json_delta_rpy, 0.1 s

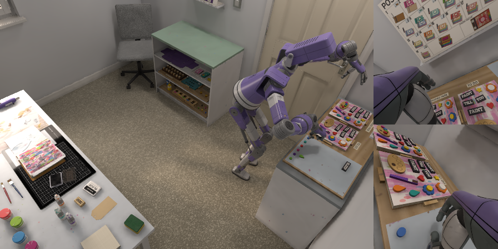R 429 -134 69, 0 1 -100, 90 43 1, 12, tips 17 28 106, 17 67 107, 6 44 74, -10 40 66. L 477 162 399, 0 0 -100, -100 0 0, 96, tips 15 12 123, 21 -106 124, 4 -106 125, -13 -107 122. Base. Camera 321 -1618 1440, -37 59 -72, 84 54 1

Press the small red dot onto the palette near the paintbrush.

{"right": {"position": {"x": -14.1, "y": -14.7, "z": -2.5}}}
